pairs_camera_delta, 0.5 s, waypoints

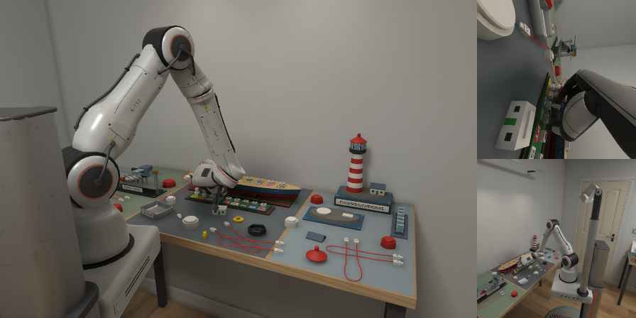R -96 127 1313, 23 41 88, -88 -29 37, 5, tips 25 47 154, 25 84 156, 9 62 100, -14 58 89, -31 56 80. Base. Camera 534, -2 -96 -29

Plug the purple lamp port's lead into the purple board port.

position x=-3 y=-14 z=-5 rotation rx=-2.8 ry=+1.2 rz=-4.1 grip=+3 thumb thumb_x=-1 thumb_y=-1 thumb_z=+0 index index_x=-1 index_y=+3 index_z=+1 middle middle_x=+0 middle_y=+0 middle_z=+5 ring ring_x=+0 ring_y=-1 ring_z=+4 little little_x=+0 little_y=+0 little_z=+4 | base forward=+0 left=-1 turn_left=+0.0
